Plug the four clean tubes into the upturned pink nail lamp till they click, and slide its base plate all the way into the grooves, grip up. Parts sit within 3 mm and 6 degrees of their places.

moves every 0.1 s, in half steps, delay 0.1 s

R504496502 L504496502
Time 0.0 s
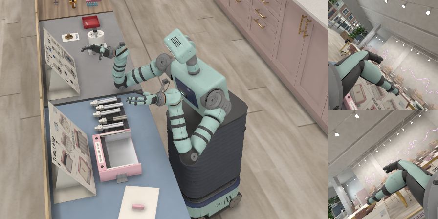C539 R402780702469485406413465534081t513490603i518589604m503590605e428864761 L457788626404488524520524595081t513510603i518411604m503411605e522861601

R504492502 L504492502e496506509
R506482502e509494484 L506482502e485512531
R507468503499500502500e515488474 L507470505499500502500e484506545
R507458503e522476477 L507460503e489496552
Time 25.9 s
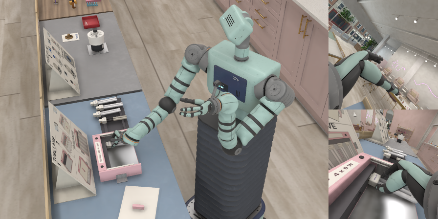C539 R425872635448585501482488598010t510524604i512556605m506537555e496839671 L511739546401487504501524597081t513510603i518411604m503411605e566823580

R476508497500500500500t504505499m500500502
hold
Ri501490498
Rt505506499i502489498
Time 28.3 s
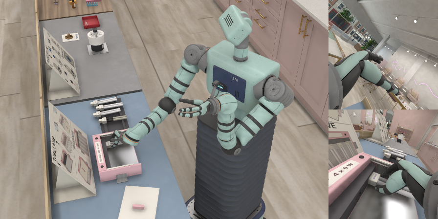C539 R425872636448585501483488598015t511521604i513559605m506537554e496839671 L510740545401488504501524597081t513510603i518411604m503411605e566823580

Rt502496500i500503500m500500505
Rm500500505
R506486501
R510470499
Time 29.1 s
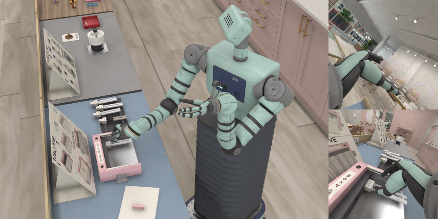C539 R428860636448585500482489598022t513515604i513563605m506537562e499840671 L510740545401488504501524597081t513510603i518411604m503411605e566823580

R490468591491494507500e510526574
R481488606489492507500e512524590
R477498610489492507500
R477498610489492509500
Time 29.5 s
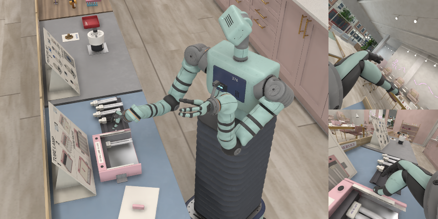C539 R425854655444582490477496597022t513515604i513563605m506537562e501846685 L510740545401488504501524597081t513510603i518411604m503411605e566823580

R479498608489490509500
R479498608487490508500
R479498606487492508500
R479498606487492506500
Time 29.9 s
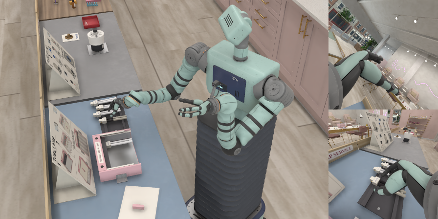C539 R420855679441577478470504595022t513515604i513563605m506537562e504846710 L510740546401488504501524597081t513510603i518411604m503411605e566823580

R477500606489492507500
R477500606489492509500
R480506602489490509500
R483518597489492507500
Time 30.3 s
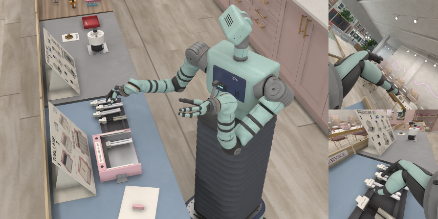C539 R414855702439572467463511592022t513515604i513563605m506537562e512844726 L510740546401488504501524597081t513510603i518411604m503411605e566823580

R488530573491494505500
R495540538495496503500
R498534512
R502516500
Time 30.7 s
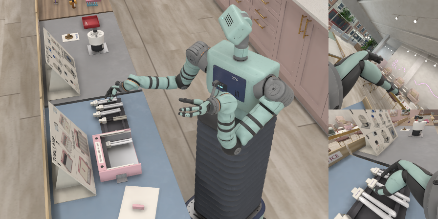C539 R411862715438568461459515590022t513516604i513563605m506537562e518844731 L510739546401488504501524597081t513510603i518411604m503411605e566823580

hold
hold
hold
hold
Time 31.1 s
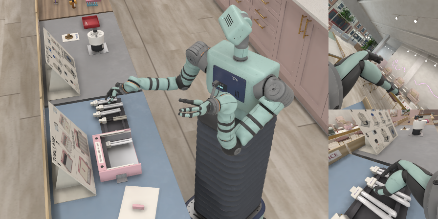C539 R411864715438568461459514590022t513515604i513563605m506537562e519844730 L510740545401488504501524597081t513510603i518411604m503411605e566823580

R502496500
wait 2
R490508497t500498500i500501500
R476522495500502500500
R473528492500504500500e480510467
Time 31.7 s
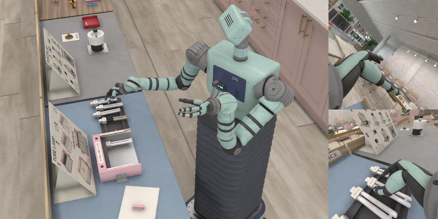C539 R410865715438568461459514590022t513515604i513563605m506537562e518844730 L510740545401488504501524597081t513510603i518411604m503411605e566823580

R477528493
R482526496
R490522497
R498510498
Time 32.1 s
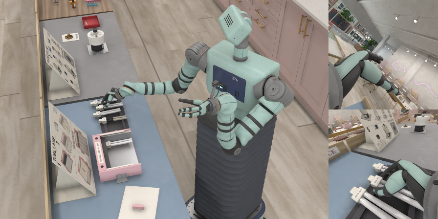C539 R404872713437568462461514591024t513514604i513564605m506537562e514846724 L510740545401488504501524597081t513510603i518411604m503411605e566823580

hold
hold
hold
Rt500503500i500498500
Rt500505500i500495500
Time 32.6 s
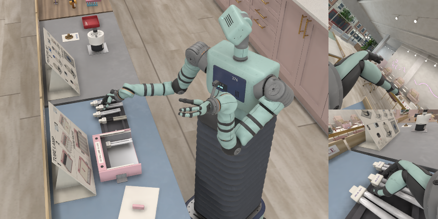C539 R404874713437568462461514591024t513514604i513564605m506537562e513846723 L510740545401488504501524597081t513510603i518411604m503411605e566823580

hold
Rt500504500i500496500
Rt500501500
Rt501507499i501492498m500500499
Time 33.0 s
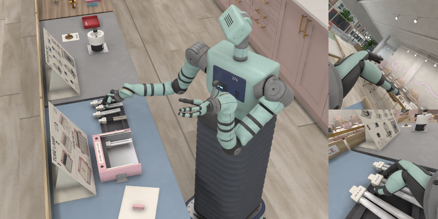C539 R404874713437568462461514591019t513517604i513561605m506537562e513846723 L510740545401488504501524597081t513510603i518411604m503411605e566823580

Rt501513497i502486496m500500497
Rt501515497i502485496
R502494500t501516496i502485496m500500497
R502478500m500500497
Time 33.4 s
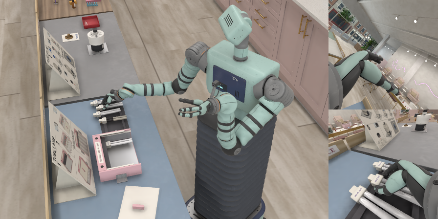C539 R404874713437568462461514591017t513518604i513559605m506537559e513846723 L510740545401488504501524597081t513510603i518411604m503411605e566823580

R502458500
R505432497m500500497
R508416487
R516426456
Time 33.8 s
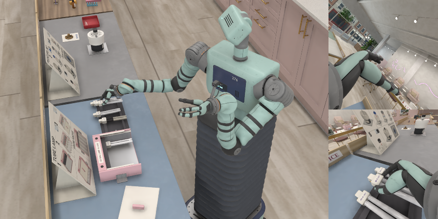C539 R404861712437568462461514591016t513519604i513559605m506537555e511844727 L510740546401488504501524597081t513510603i518411604m503411605e566823580

R526448425500502500500m500500498
R531470405500502498500
R534488396e490516452
R536496396502500498500t502515497m500501499e493516445
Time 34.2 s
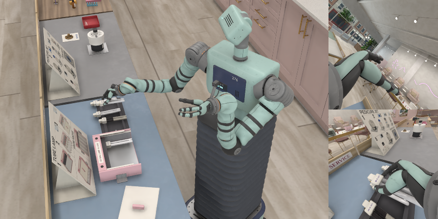C539 R409854696437569463462514591016t513519604i513559605m506537554e509844724 L510740545401488504501524597081t513510603i518411604m503411605e566823580

R536498396502500498500
R536496396500500498500
R536496398501502496500
R536496398
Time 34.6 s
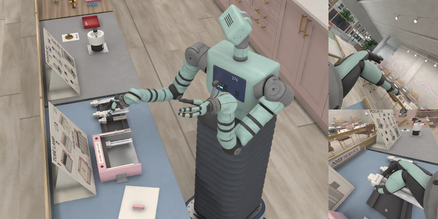C539 R417854673438570465463514592017t513519604i513559605m506538553e508847712 L510740545401488504501524597081t513510603i518411604m503411605e566823580

R536498396502500498500
R536496396502500498500
R536496398
R536496398500500498500
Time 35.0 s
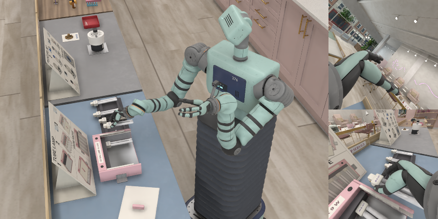C539 R424854650439572466464513593017t513519604i513559605m506538553e506848697 L510740545401488504501524597081t513510603i518411604m503411605e566823580

R536494398501500496500e477484434
R536494398e461474444
R534496400502502498500e466472439
R534496400e484472425
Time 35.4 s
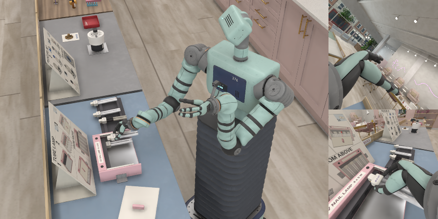C539 R432854628440573468465512593017t513519604i513559605m506538553e502845682 L510740545401488504501524597081t513510603i518411604m503411605e566823580

R536498400501500496500e499472417
R536502402501500496500e505468418
R532512412
R520534440500500498500
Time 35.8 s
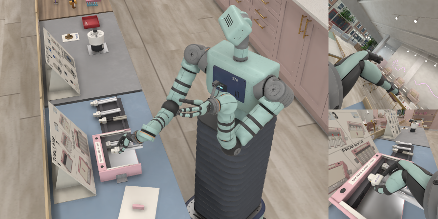C539 R439855605441574470467511594017t513519604i513559605m506538553e500839665 L510740545401488504501524597081t513510603i518411604m503411605e566823580

R506552469
R497554490e495494495
R498548500e487496504
R497526504e489498505
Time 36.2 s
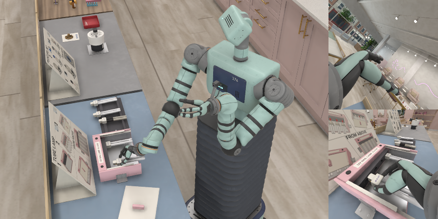C539 R440868599441575470467511594017t513519604i513559605m506538553e500835658 L510740545401488504501524597081t513510603i518411604m503411605e566823580

Re496498501
hold
R504496503
hold
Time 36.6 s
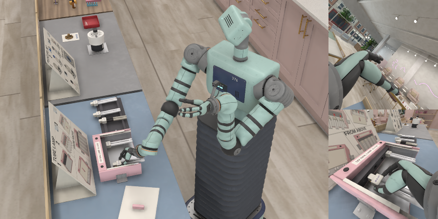C539 R440869599441575470467512594017t513519604i513559605m506538553e500835658 L510740545401488504501524597081t513510603i518411604m503411605e566823580

hold
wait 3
R500496502
hold
hold
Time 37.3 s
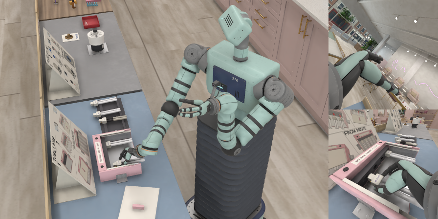C539 R440869599441575470467512594017t513519604i513559605m506538553e500835659 L510740545401488504501524597081t513510603i518411604m503411605e566823580

hold
R498506500498498500500
R492516497496496501500
R490512497496496501500
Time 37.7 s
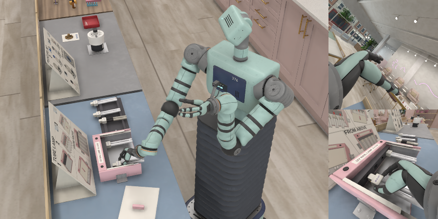C539 R439870599441575468466512593017t513519604i513559605m506538553e500835659 L510740545401488504501524597081t513510603i518411604m503411605e566823580

R488504496
R488498498
R490496499
hold
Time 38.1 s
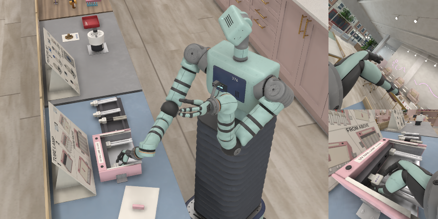C539 R436872598442574467464514592017t513519604i513559605m506538553e500835658 L510740545401488504501524597081t513510603i518411604m503411605e566823580

hold
hold
R496496501t502526491i503476491
R490496499t504538482i506464482
R488498498t505539481
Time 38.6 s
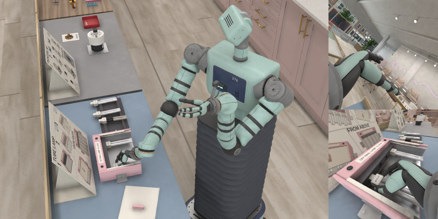C539 R435872597442574467464514592016t513519604i512558605m506538553e499834657 L510740545401488504501524597081t513510603i518411604m503411605e566823580

R488498498t505539481i507462481
R488498498i507462480
R484500498
R478502497
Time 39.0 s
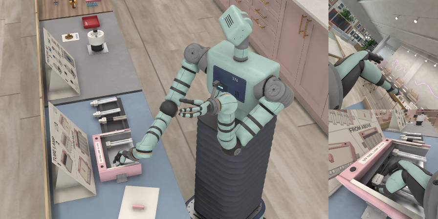C539 R433872597442574467465514593015t511521604i513559605m506538553e498832655 L511740545401488504501524597081t513510603i518411604m503411605e566823580

R476504497
R478506497
R478506497500498500500
hold
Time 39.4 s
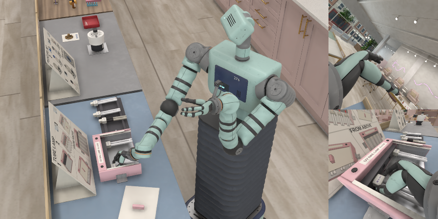C539 R432872596441574467465514593015t509521604i512559605m506538553e497830653 L512739546401487504501524597081t513510603i518411604m503411605e566823580

R480506499
hold
hold
R490504501
R497502504
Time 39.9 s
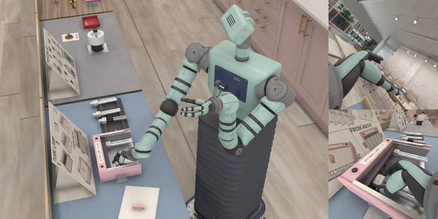C539 R432872596442574467465514593015t509521604i512559605m506538553e497830654 L512739546401487504501524597081t513510603i518411604m503411605e566823580

R503500505
R507498505
hold
hold
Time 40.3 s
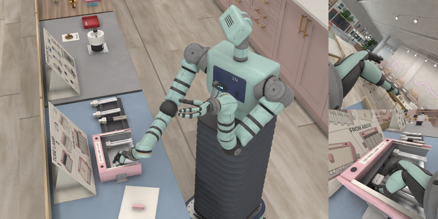C539 R433872596442574467464513592015t511520604i513558605m506538553e498832655 L510740545401488504501524597081t513510603i518411604m503411605e566823580

hold
hold
hold
Rt503531488i504470487
Rt501511497i501489497
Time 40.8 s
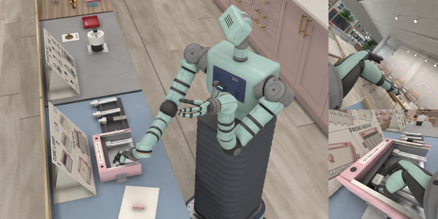C539 R433872597442574467464513592016t512520604i514558605m506538553e498832656 L510740545401488504501524597081t513510603i518411604m503411605e566823580

Rt500499500i499500500
Ri499501500
R504496503t500499500i500502500
Rt500499500i500502500
Rt500498500i500504500
Rt500497499i500503500
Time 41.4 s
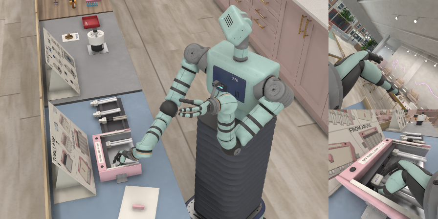C539 R433872597442574466464514592020t512516604i513561605m506538553e498833656 L510740545401488504501524597081t513510603i518411604m503411605e566823580

R502492502t500498500i500501500
R505476505i500499500m500499504
R511454510m500498506e483500518
R516430514t501501500m500499506e474498525
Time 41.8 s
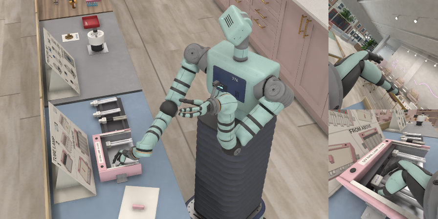C539 R433870597442574466464514592024t512514604i513563605m506537554e498833657 L510740545401488504501524597081t513510603i518411604m503411605e566823580

R517418525m499500505e474500529
R502436557500502502500m499501504
R486466587501502504500
R476486602503502505500i500501500
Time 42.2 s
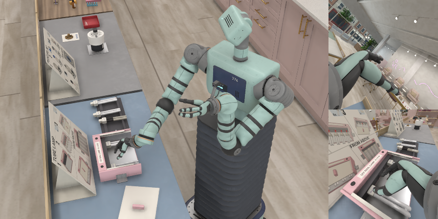C539 R435856604441574466464514592022t513515604i513563605m505536561e493835665 L510740545401488504501524597081t513510603i518411604m503411605e566823580

R473496607503504505500
R473498605503504505500e492514586
R473498605503504505500e492508588
R473498605503504505500
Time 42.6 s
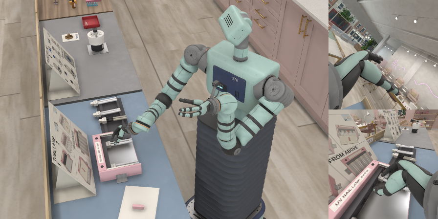C539 R430855626439572468465511593023t513515604i513563605m505537562e491840684 L510740545401488504501524597081t513510603i518411604m503411605e566823580

R474498603503502505500
R474498603501502504500
R474500603501504504500
R474498603503504506500
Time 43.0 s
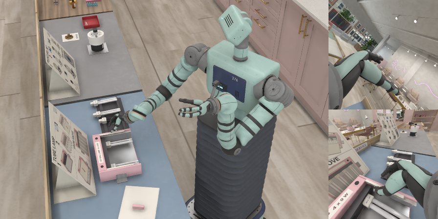C539 R423855649436571470466509594023t513515604i513563605m505537562e492841703 L510740545401488504501524597081t513510603i518411604m503411605e566823580

R474498603
R474498603503502505500e518488573
R476498604503504505500e519486569
R476498604503504506500e524486562
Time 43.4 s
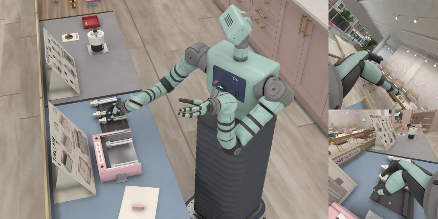C539 R417855672433569473468506594023t513515604i513563605m505537562e497839720 L510740546401488504501524597081t513510603i518411604m503411605e566823580

R474500601
R477512594501502504500
R480524584501504504500
R489536553
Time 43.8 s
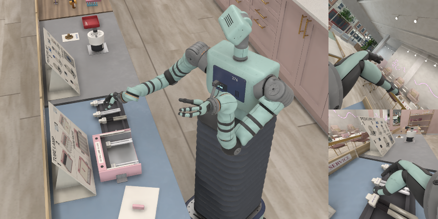C539 R411857694431568475469504595023t513515604i513563605m505537562e502837733 L510740546401488504501524597081t513510603i518411604m503411605e566823580

R497540522502500502500
R501526504
hold
hold
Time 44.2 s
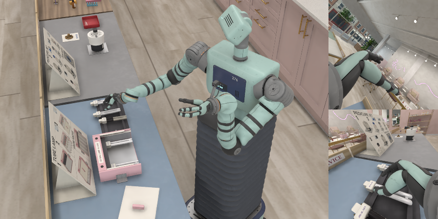C539 R409865702430567476470503595023t513515604i513563605m505537562e506838734 L510740545401488504501524597081t513510603i518411604m503411605e566823580

hold
R504496501
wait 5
R502496498
hold
hold
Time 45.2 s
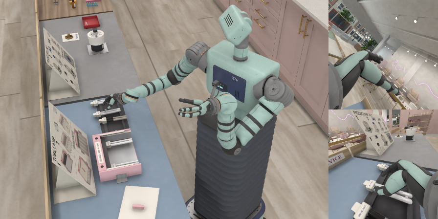C539 R409865701430567476470503595023t513515604i513563605m505537562e506838734 L510740545401488504501524597081t513510603i518411604m503411605e566823580

hold
R490508497500502500500
R479522493
R475528491502502500500
R477528491500504500500
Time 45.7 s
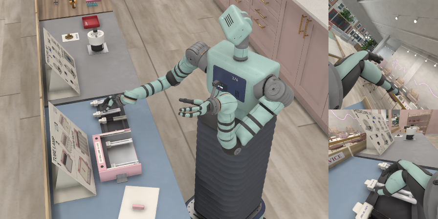C539 R406868701429567476471503596023t513515604i513563605m505537562e505839731 L510740546401488504501524597081t513510603i518411604m503411605e566823580

R482526496500502500500
R490520497
R498510498
hold
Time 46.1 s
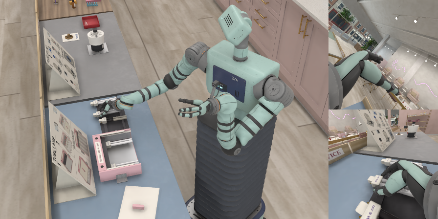C539 R402874699429567478472502596023t513515604i513563605m505537562e502840726 L510740545401488504501524597081t513510603i518411604m503411605e566823580

hold
R502496500
Rt500502500i500498500
Rt500505500i500496500
hold
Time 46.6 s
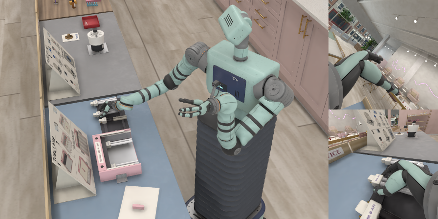C539 R401875699429567478472502596022t513516604i513563605m505537562e502840726 L510740545401488504501524597081t513510603i518411604m503411605e566823580

Rt500504500i500496500
Rt500499500i500499500
Rt500505499i500494499m500500499
Rt501512497i501488497m500500497
Rt501516496i501485496
R502492500m500500497
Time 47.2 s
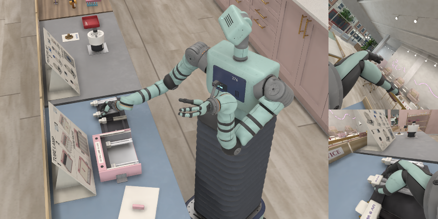C539 R402875699429567478472502596016t513519604i513559605m505537560e502840726 L510740545401488504501524597081t513510603i518411604m503411605e566823580

R502478500t501515496i502485496m500500497
R504458501
R504430499m500500497
R506414489t501515497
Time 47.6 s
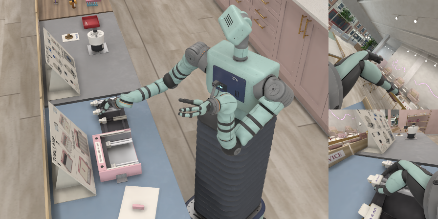C539 R402869699429567478472502596015t513520604i513559605m505537557e501839727 L510740545401488504501524597081t513510603i518411604m503411605e566823580

R518424460
R532442432500502498500m501500498
R538468412e472500466
R542488401500500498500
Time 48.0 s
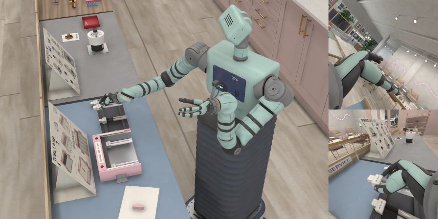C539 R406855689430568478473502596015t513520604i513559605m505537554e497837727 L510740546401488504501524597081t513510603i518411604m503411605e566823580

R544496399501500496500m500501499
R546496399501500496500
R546496399
R544496399500500498500
